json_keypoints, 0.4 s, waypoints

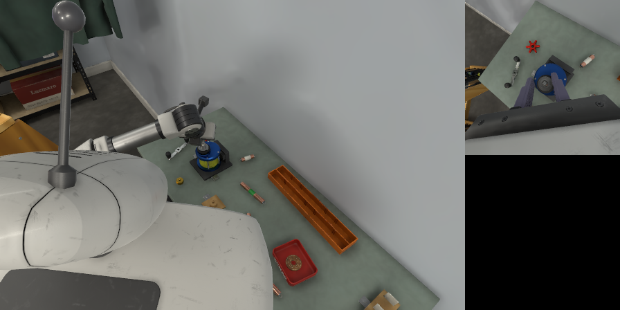R 702 1 156, 56 1 -83, 0 -100 -1, 35. Camera 28 -186 826, 67 8 -74, 11 -99 -1
{"arm": {"points": [634.7, -0.2, 255.6, 701.6, 28.0, 156.3, 701.6, -26.7, 155.8]}}

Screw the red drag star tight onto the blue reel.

{"arm": {"points": [689.9, 7.2, 296.7, 742.0, 54.8, 188.7, 737.1, -39.7, 186.1]}}
